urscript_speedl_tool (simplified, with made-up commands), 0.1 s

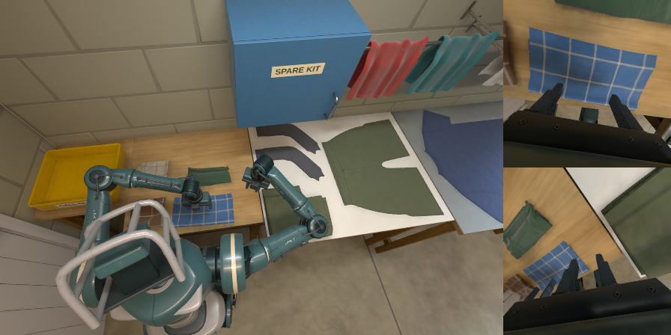R 24 921 413, -17 99 0, 94 16 -29, 33. L -215 996 347, -1 100 0, 100 2 6, 87. Base. Camera 1080, 2 87 49, 100 -2 0

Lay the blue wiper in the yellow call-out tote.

right: speedl(in_tool([0.000, 0.000, 0.000, 0.00, 0.00, 0.00]), a=5)
right: rq_move(178)
left: speedl(in_tool([0.009, 0.023, 0.150, 0.00, 0.00, -0.09]), a=5)
left: rq_move(54)
set_base([0.000, 0.000, 0.00])
